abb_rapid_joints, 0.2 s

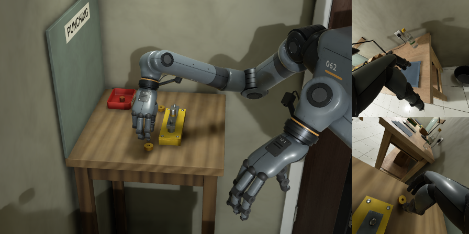R joints -2 42 22 106 73 -90 -47, 472 -445 62, 0 0 -100, 68 73 0, 34, tips 17 21 124, 26 72 125, 6 72 125, -13 40 67. L joints 41 62 -29 142 51 -101 69, 483 147 254, 0 0 -100, -100 0 0, 96, tips 17 13 122, 29 -106 123, 6 -107 125, -18 -107 121. Torso joints 675. Base. Camera 931 685 822, -38 -78 -50, -90 44 0
T_ROB_R: MoveAbsJ [-1.5,42.2,21.7,105.5,72.8,-89.7,-46.5], vmax, fine, tool0;
T_ROB_R: g_MoveTo 34.2;
T_ROB_R: Set_thumb [17.1,21.5,123.9];
T_ROB_R: Set_index [25.8,72.4,124.8];
T_ROB_R: Set_middle [5.6,71.9,125.0];
T_ROB_R: Set_ring [-13.1,40.4,66.8];
T_ROB_L: MoveAbsJ [41.4,62.1,-29.4,142.2,51.5,-100.6,69.1], vmax, fine, tool0;
T_ROB_L: g_MoveTo 96.0;
T_ROB_L: Set_thumb [17.0,12.7,122.0];
T_ROB_L: Set_index [29.1,-106.0,123.5];
T_ROB_L: Set_middle [5.6,-106.9,124.6];
T_ROB_L: Set_ring [-18.0,-107.0,121.0];
Set_torso [675.5];
Set_base [0.0,0.0,0.0];

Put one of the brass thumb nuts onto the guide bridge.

T_ROB_R: MoveAbsJ [-1.7,41.5,20.6,104.9,71.9,-88.5,-47.1], vmax, fine, tool0;
T_ROB_R: g_MoveTo 34.4;
T_ROB_R: Set_thumb [17.0,21.6,123.9];
T_ROB_R: Set_index [26.4,72.4,124.8];
T_ROB_R: Set_ring [-13.2,40.4,66.1];
T_ROB_L: MoveAbsJ [41.5,62.0,-29.5,142.1,51.5,-100.6,69.0], vmax, fine, tool0;
Set_base [-0.1,0.0,0.0];
